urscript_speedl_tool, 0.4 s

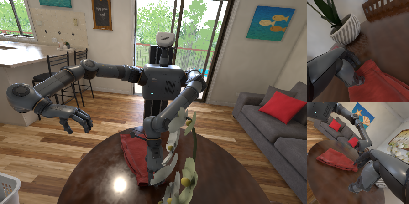R -275 381 462, 35 94 1, 94 -35 4, 72, tips 16 3 123, 28 91 124, 6 91 124, -17 91 121. L 36 549 383, -1 100 2, -24 -2 97, 41, tips 17 -18 124, 26 -75 125, 6 -75 124, -15 -76 121. Camera 1327, 4 45 89, 100 -9 0

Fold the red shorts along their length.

speedl(in_tool([0.000, 0.000, 0.000, 0.00, 0.00, 0.00]), a=5) # right
rq_move(65) # right
set_thumb([0.000, 0.000, 0.000]) # right
set_index([0.000, 0.000, 0.000]) # right
set_middle([0.000, 0.000, 0.000]) # right
set_ring([0.000, 0.000, 0.000]) # right
speedl(in_tool([0.001, 0.009, 0.005, 0.00, 0.00, 0.00]), a=5) # left
rq_move(113) # left
set_thumb([0.000, 0.010, 0.000]) # left
set_index([0.001, -0.012, 0.000]) # left
set_middle([0.000, -0.014, 0.000]) # left
set_ring([-0.001, -0.012, 0.000]) # left
